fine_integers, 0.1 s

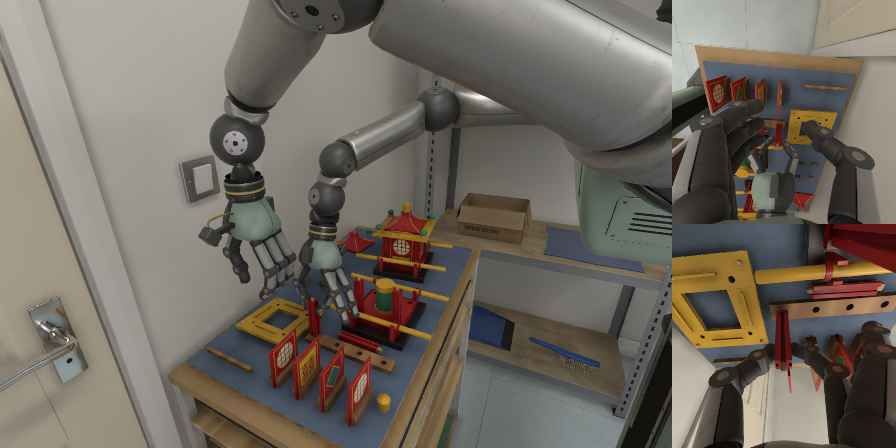R 563 166 108, 0 32 -95, -100 0 0, 10, tips 0 -16 144, 23 89 139, 0 12 146, -23 89 140. L 569 308 249, 0 0 -100, 100 0 0, 45, tips 0 32 145, 23 -30 147, 0 -30 147, -23 -30 147. Base. Camera 188 670 556, 48 -79 -39, -86 -51 -5
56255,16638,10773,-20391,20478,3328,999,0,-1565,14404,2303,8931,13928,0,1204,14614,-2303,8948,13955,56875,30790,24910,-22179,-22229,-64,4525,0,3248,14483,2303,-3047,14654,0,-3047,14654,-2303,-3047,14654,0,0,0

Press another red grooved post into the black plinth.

56715,15836,13665,-20384,20477,3305,22,0,1186,12800,2303,8231,14328,0,-3003,11724,-2303,8548,14155,56859,30792,24923,-22179,-22231,-64,4545,0,3180,14450,2303,-3081,14661,0,-3081,14661,-2303,-3081,14661,-23,11,-1
